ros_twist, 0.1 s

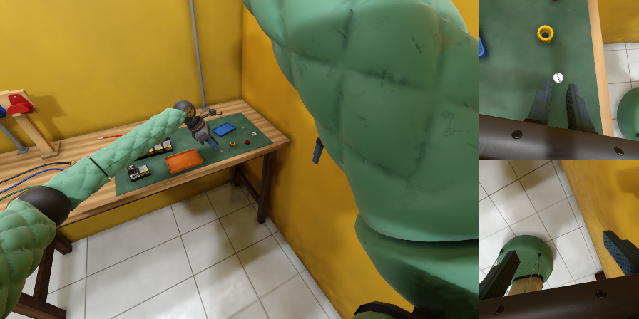R 555 -459 155, 0 0 -100, 0 -100 0, 110. L 867 -116 38, -4 -52 -85, -100 8 0, 20. Camera 146 -22 601, 71 -20 -67, -27 -96 0

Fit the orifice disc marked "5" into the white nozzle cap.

right_twist: {linear: {x: 0.001, y: 0.001, z: 0.000}, angular: {x: 0.00, y: 0.00, z: 0.00}}
right_gripper: {position: 0.110}
left_twist: {linear: {x: 0.000, y: 0.002, z: 0.000}, angular: {x: 0.00, y: 0.00, z: 0.00}}
left_gripper: {position: 0.020}
